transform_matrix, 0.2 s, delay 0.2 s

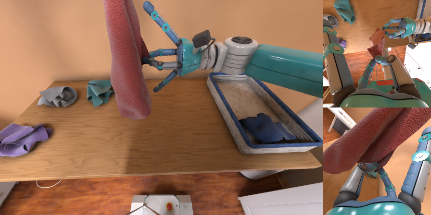R 434 36 222, 0 100 -4, 100 0 1, 0, tips 0 -3 121, 98 0 107, 0 7 121, -98 0 107. L 404 74 400, 0 0 -100, 62 -78 0, 0, tips 0 3 121, 98 0 107, 0 -10 123, -99 0 106. Base. Head 0 48. Camera 155 0 354, 67 0 -74, 0 -100 0
right matrix: -0.010 1.000 -0.003 0.434 0.035 0.003 0.999 0.036 0.999 0.010 -0.035 0.222; gripper: 0.000; thumb: 0.000 -0.003 0.121; index: 0.098 0.000 0.107; middle: 0.000 0.007 0.121; ring: -0.098 0.000 0.107
left matrix: 0.783 0.622 0.001 0.404 0.622 -0.783 0.000 0.074 0.001 0.001 -1.000 0.400; gripper: 0.000; thumb: 0.000 0.003 0.121; index: 0.098 0.000 0.107; middle: 0.000 -0.010 0.123; ring: -0.099 0.000 0.106
base: 0.000 0.000 0.000
head: 0.001 0.838

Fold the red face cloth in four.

right matrix: -0.010 1.000 -0.003 0.434 0.035 0.003 0.999 0.036 0.999 0.010 -0.035 0.221; thumb: 0.000 0.002 0.118; index: 0.098 0.000 0.106; middle: 0.000 -0.001 0.117; ring: -0.098 0.000 0.106
left thumb: 0.000 -0.002 0.118; index: 0.099 0.000 0.106; middle: 0.000 0.002 0.116
head: 0.002 0.838
